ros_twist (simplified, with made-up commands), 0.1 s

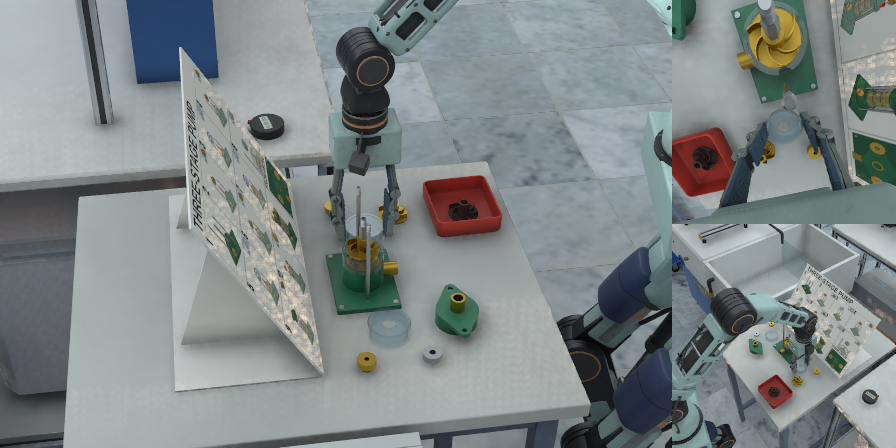R 529 95 25, -1 0 -100, 97 23 -1, 57. Base. Camera 466 1402 1059, 6 -78 -62, -100 -8 0

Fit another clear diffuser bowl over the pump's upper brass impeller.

twist: {linear: {x: 0.000, y: -0.003, z: 0.042}, angular: {x: 0.00, y: 0.00, z: 0.00}}
gripper: {position: 0.045}
cmd_vel: {linear: {x: 0.000, y: 0.000}, angular: {z: 0.00}}
